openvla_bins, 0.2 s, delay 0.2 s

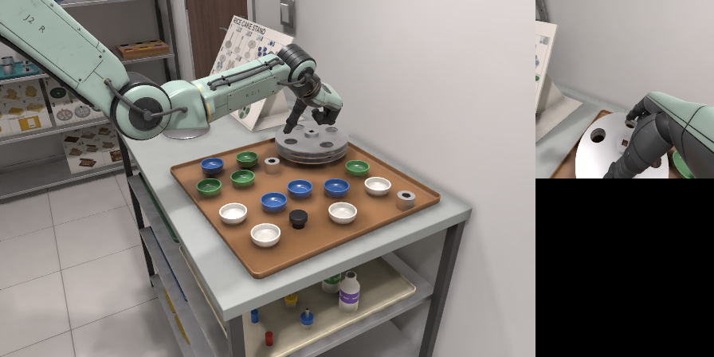R 109 -148 1147, -19 59 78, 86 -28 42, 75, tips 19 -9 149, 20 119 150, 8 53 90, -13 48 80. Base. Camera 562, -3 -86 -51

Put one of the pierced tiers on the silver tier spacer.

128 128 128 128 128 128 166 128 128 128 128 128 128 128 128 128 128 128 128 128 128 128
